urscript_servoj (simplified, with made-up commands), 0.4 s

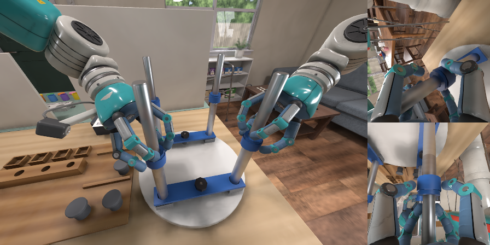R joints 46 70 -64 118 -62 50 65, 327 -168 1011, -19 73 -66, -81 27 53, 43, tips 0 -38 123, 38 0 123, 0 19 118, -20 0 119. L joints 99 33 -120 99 -6 41 109, 307 12 1008, -53 -54 -65, -19 82 -53, 43, tips 0 37 123, 19 0 119, 0 -19 118, -39 0 123. Torso joints 563. Base. Head -8 36. Camera 163 -12 1173, 80 -11 -59, -14 -99 0
right: servoj([0.7994, 1.2251, -1.1165, 2.0573, -1.0841, 0.8680, 1.1364])
right: rq_move(167)
right: set_thumb([0.000, -0.038, 0.123])
right: set_index([0.038, 0.000, 0.123])
right: set_middle([0.000, 0.019, 0.118])
right: set_ring([-0.020, 0.000, 0.119])
left: servoj([1.7231, 0.5687, -2.0951, 1.7234, -0.0974, 0.7148, 1.9012])
left: rq_move(168)
left: set_thumb([0.000, 0.037, 0.123])
left: set_index([0.019, 0.000, 0.119])
left: set_middle([0.000, -0.019, 0.118])
left: set_ring([-0.039, 0.000, 0.123])
set_torso([0.563])
set_base([0.000, 0.000, 0.0000])
set_head([-0.1384, 0.6286])

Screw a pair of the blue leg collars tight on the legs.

right: servoj([0.7990, 1.2255, -1.1171, 2.0575, -1.0850, 0.8674, 1.1367])
right: rq_move(127)
right: set_thumb([0.000, -0.039, 0.123])
right: set_middle([0.000, 0.037, 0.122])
right: set_ring([-0.038, 0.000, 0.123])
left: servoj([1.7230, 0.5684, -2.0957, 1.7226, -0.0976, 0.7159, 1.9011])
left: rq_move(127)
left: set_thumb([0.000, 0.039, 0.123])
left: set_index([0.038, 0.000, 0.123])
left: set_middle([0.000, -0.037, 0.122])
